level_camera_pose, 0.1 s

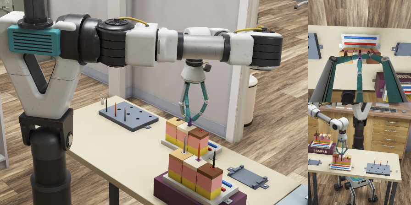R 149 772 1528, -1 100 -1, 29 -1 -96, 10, tips 0 -11 200, 11 7 199, -9 5 200. Base. Camera 902, 1 42 91, 100 -3 0
R537693632499600499529499404010t500500500i500500500m500500500 B500500500

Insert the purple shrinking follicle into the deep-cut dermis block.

R537697632497600497529498404000t500503500i497498499m504498498
